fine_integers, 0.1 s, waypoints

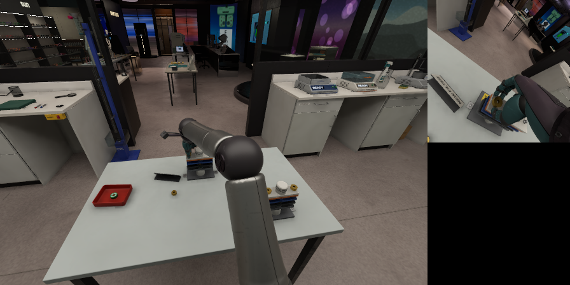R 736 75 151, -1 0 -100, 99 -10 0, 27, tips 13 27 124, 24 68 125, 5 68 125, -10 40 60, -21 39 54. Base. Camera 29 131 673, 81 -22 -54, -26 -97 0
73570,7484,15131,-23313,-21057,115,2654,1349,2681,12361,2380,6841,12524,497,6827,12530,-964,3985,6037,-2136,3923,5444,0,0,0

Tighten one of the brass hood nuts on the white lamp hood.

73634,7462,15209,-19690,-24492,91,2703,1355,2523,12365,2385,6870,12528,498,6852,12530,-964,3985,6236,-2136,3922,5643,17,17,-1
